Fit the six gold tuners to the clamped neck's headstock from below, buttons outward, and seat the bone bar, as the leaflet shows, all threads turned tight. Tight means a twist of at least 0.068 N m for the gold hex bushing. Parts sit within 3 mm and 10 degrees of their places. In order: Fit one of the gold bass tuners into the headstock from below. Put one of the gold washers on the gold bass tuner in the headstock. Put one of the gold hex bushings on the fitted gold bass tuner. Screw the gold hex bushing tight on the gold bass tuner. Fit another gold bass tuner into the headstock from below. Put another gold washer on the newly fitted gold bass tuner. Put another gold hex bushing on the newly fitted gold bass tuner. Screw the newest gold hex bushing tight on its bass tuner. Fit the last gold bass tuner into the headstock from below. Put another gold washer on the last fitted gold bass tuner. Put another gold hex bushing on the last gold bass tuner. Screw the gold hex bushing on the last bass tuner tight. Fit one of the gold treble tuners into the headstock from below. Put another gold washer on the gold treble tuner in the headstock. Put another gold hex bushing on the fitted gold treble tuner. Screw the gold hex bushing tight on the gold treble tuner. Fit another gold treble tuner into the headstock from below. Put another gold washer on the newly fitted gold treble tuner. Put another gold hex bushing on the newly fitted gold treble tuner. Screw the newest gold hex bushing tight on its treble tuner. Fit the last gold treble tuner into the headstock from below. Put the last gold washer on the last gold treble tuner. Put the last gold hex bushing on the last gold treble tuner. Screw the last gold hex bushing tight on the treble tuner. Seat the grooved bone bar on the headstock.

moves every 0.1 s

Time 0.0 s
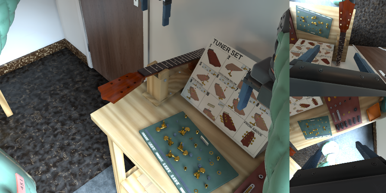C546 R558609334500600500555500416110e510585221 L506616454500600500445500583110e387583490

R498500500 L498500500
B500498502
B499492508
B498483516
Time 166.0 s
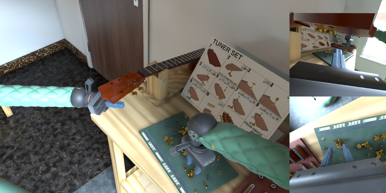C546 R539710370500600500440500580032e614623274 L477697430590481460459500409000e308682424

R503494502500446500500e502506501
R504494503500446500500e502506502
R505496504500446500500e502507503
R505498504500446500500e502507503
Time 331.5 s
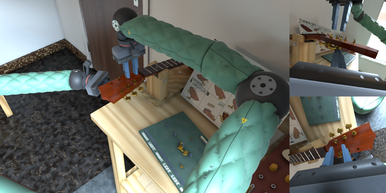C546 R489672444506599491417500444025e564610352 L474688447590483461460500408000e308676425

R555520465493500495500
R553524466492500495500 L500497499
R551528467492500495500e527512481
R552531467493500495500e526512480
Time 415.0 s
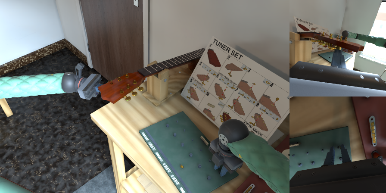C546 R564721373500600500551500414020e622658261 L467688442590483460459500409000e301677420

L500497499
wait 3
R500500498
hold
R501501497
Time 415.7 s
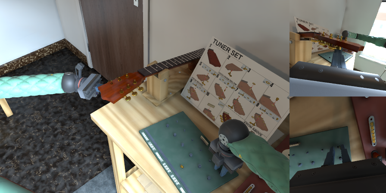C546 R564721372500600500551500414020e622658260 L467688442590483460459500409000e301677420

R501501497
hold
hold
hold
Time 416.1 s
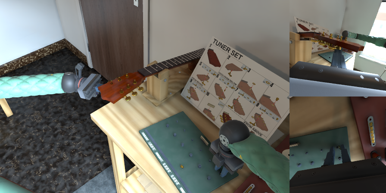C546 R565721372500600500551500414020e622658260 L467688442590483460459500409000e301677420

R500500498500500500493
hold
R501500497
hold
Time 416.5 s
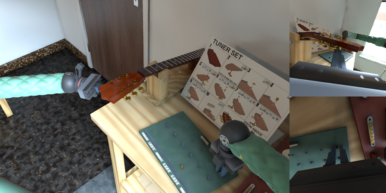C546 R565721371500600500551500414013e622659259 L467688442590483460459500409000e301677420

hold
R500501499
hold
hold
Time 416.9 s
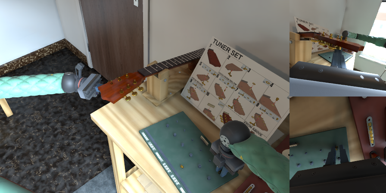C546 R565721371500600500551500414013e622659259 L467688442590483460459500409000e301677420

hold
hold
R500500498500500500487
hold
hold
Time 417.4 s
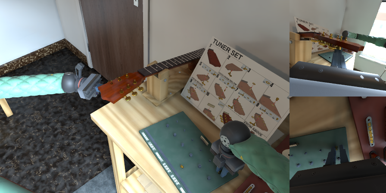C546 R565721371500600500551500414010e622659259 L467688442590483460459500409000e301677420

hold
hold
hold
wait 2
R500497499
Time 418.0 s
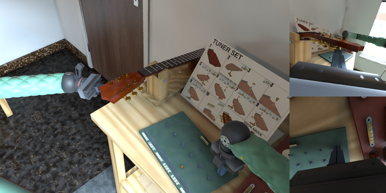C546 R565721371500600500551500414001e622659259 L467688442590483460459500409000e301677420

R498493500e500493504
R492487502500500499500
R482482504499500499500
R465485510497500499500
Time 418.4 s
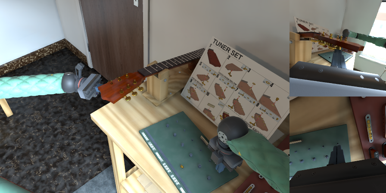C546 R562716372501600499551499414001e622655262 L467688442590483460459500409000e300678420

R449491515496501498500
R441497519496501497500e489489568
R438499520496501497500e484489573
R441502521496501498500e479492573
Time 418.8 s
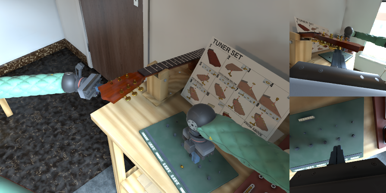C546 R543714379504600494550493414001e618651287 L467688443590483460459500409000e301677420

R441505523496501498500e475495574
R445508526496501498500e472497571
R452512526496501498500
R471512517 L501496498
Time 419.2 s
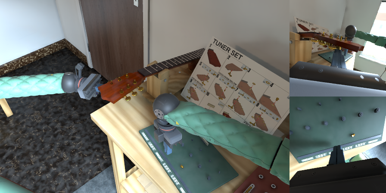C546 R517717391508599487548485414001e607649315 L467688442590483460459500409000e301678420

R490511506
R501507498
R501505498
hold
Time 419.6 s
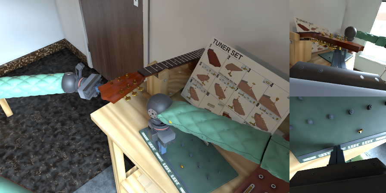C546 R514720392508599486548484414001e605651319 L467688442590483460459500409000e300677420

hold
L501497498
L501497498
hold
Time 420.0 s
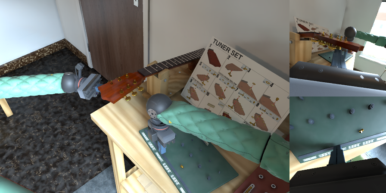C546 R514720393508599486548485414001e605651319 L467688442590483460459500409000e300677420

hold
R500501498500500500533
hold
hold
hold
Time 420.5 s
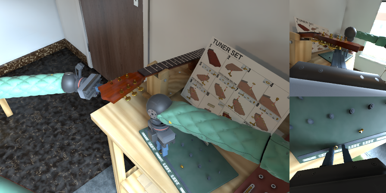C546 R514720392508599486548484414034e605651319 L467688442590483460459500409000e300678420

hold
hold
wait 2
R500500499501503500500
R500500499502508499500
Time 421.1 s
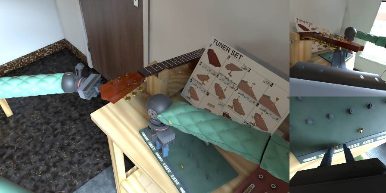C546 R514720393507599487545485412034e605651319 L467688442590483460459500409000e300678420

R500500499503518498500
R500501500505531498500e501498498
R500501500506542498500
R500501500506546498500
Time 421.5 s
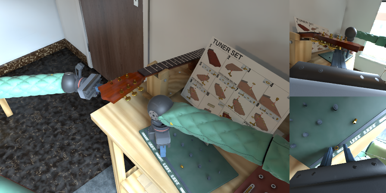C546 R514721393505599490500490400034e606650317 L467688442590483460459500409000e301677420

R499502500506547498500
R499502500506547499500e502500496
R499502500506547500500
R500501500505547500500
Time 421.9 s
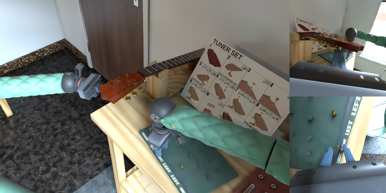C546 R514721394502600496437498422034e608650315 L467688442590483460459500409000e301677420

R499501500504541501500e502500496
R500501500503530501500
R500500499502518501500
R500500499501508500500
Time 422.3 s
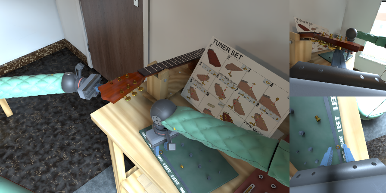C546 R513721394500600499413500450034e608650313 L467688442590483460459500409000e300678420

hold
hold
hold
R501502499500500500491 L501496498
R501504499
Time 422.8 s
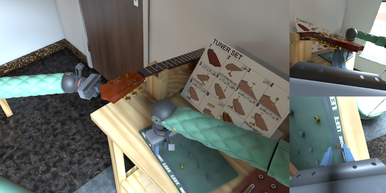C546 R513722394500600499412500452033e608650313 L467688442590483460459500409000e300678420

R500505499
R500505499
hold
L500497498
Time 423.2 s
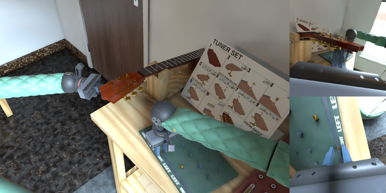C546 R513723394500600499412500452025e608651314 L467688442590483460459500409000e300677420

hold
hold
R500500498501500500487 L501497499
hold
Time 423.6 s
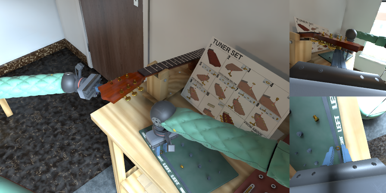C546 R513723394500600500412500452024e608651313 L466688442590483460459500409000e300678420

hold
hold
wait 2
R500497499
R499492500
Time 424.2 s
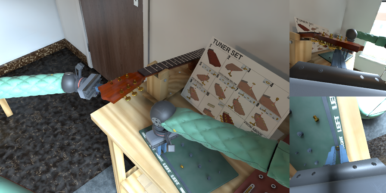C546 R513722394500600500412500452014e608651313 L467688442590483460459500409000e300678420

R494477505
R488462511
R480451518e483474524
R473447524e478472531
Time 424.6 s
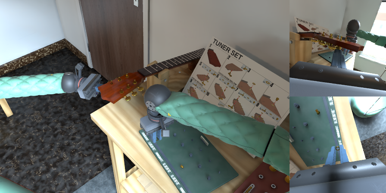C546 R507706400500600500412500452014e605644318 L466688442590483460459500409000e300678420

R469446529e473470535
R468450530
R466451533
R464455535
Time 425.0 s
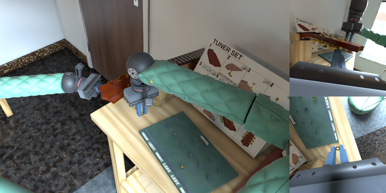C546 R493685414500600500412500452014e593632332 L467688442590483460459500409000e301677420

R461458538 L501496498
R460465539e456482541
R458474543e452485542
R457484545e450492542
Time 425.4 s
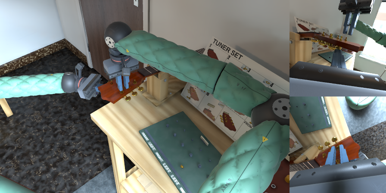C546 R476672432500600500412500452014e575623349 L467688442590483460459500409000e301677420

R462499539e456501537
R471508530
R485511516 L501497498
R495509505
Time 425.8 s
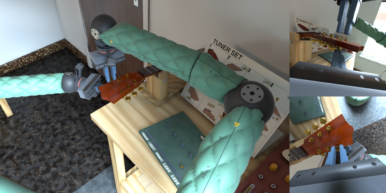C546 R466674443501600499412500452014e561624360 L467688442590483460459500409000e301677420

R501505499
hold
hold
hold
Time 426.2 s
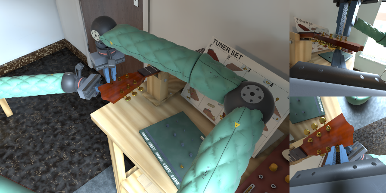C546 R466675443500600500412500452014e562624360 L466688442590483460459500409000e300677420

hold
R501501498
R501503498
R501505498500500501500
R501505498
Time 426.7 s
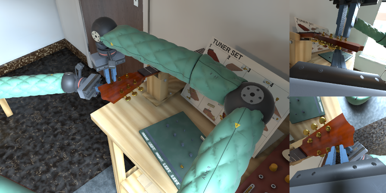C546 R466676443500600500412500452014e562625360 L466688442590483460459500409000e301677420

R501505498
R500505499
R500505499
R500504498
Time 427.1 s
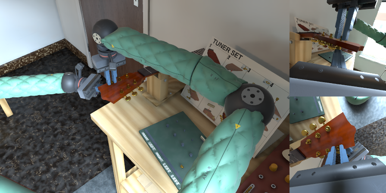C546 R466678443500600500412500452014e562626361 L466688442590483460459500409000e301677420

L501496498
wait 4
L501497498
hold
hold
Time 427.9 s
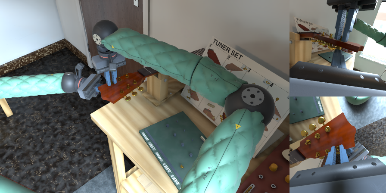C546 R466678443500600500412500452014e562627360 L467688442590483460459500409000e301677420

R500501498500500500506
hold
hold
hold
R501498498
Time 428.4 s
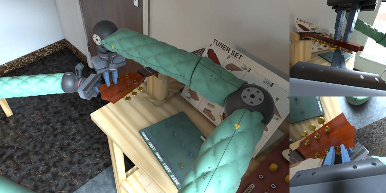C546 R466679443500600500412500452020e562627361 L467688442590483460459500409000e301677420

R501495498
R504490494
R510485487
R522485475
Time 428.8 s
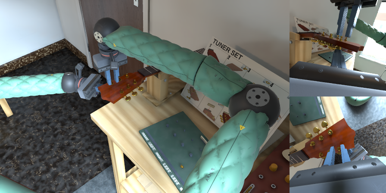C546 R468675440500600500412500452020e564625358 L467688442590483460459500409000e301677420

R535492462
R544503454
R546512451e544507460 L501496499
R544519453498498498500 L500496499
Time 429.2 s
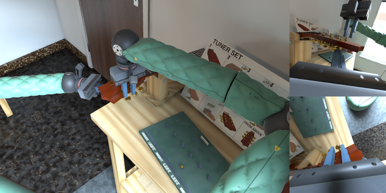C546 R486676421500600500413500451020e582625343 L467688442590483460459500409000e301677420

R543524454496494494500
R542529456493490491500
R542532456491487489500
R541535458490486489500e517510481 L501497498
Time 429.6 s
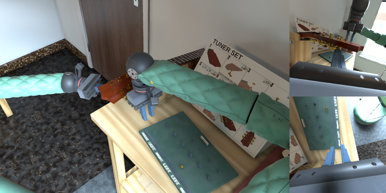C546 R503688404513599492421505439020e593629330 L466688442590483460459500409000e300677420

R541538459489486489500
R539539461489487489500
R537541463489487489500e509499486
R536542465488487490500e505493489
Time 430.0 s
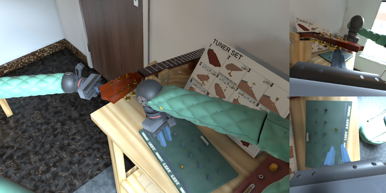C546 R519704388530593481435505424020e600632322 L467688442590483460459500409000e300677420

R535543466487487490500e501489493
R528537474489490493500e498490498
R520528482492493495500e497495502
R511516491496496497500
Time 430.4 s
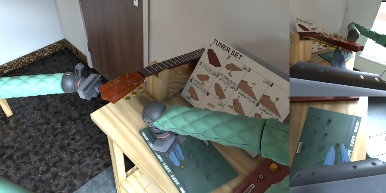C546 R529718379541587473446500416020e600628320 L466688442590483460459500409000e300678420

R504508495
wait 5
R501501499
hold
hold
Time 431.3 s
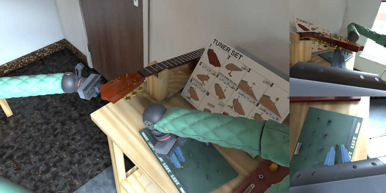C546 R530719379542587473446500416020e600629320 L467688442590483460459500409000e300678420

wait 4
R501503498
R503506498
R504508497
R504508496
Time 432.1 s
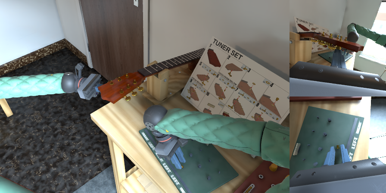C546 R531721378542587473446500416020e601630320 L467688442590483460459500409000e300678420

R503507496
L501496499
R501502499
hold
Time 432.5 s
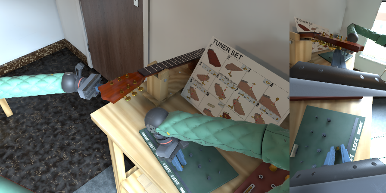C546 R532722378542587473446500416020e601631319 L467688442590483460459500409000e301678420

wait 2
R500500498500500500480 L500497498
hold
L501497498
hold
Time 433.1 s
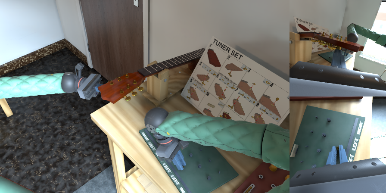C546 R532722378542587473446499416011e601631319 L466688442590483460459500409000e300678420

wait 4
R500499499
R500497499501500500500
R500494499502500503500
R501493499504500506500
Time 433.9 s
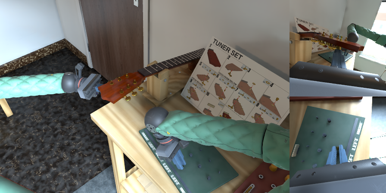C546 R531721378541587474446500416011e602631318 L467688442590483460459500409000e301678420

R501494498508500512500
R500497498512500518500
R500499499514500522500e527519449 L501496498
R500500499515500523500
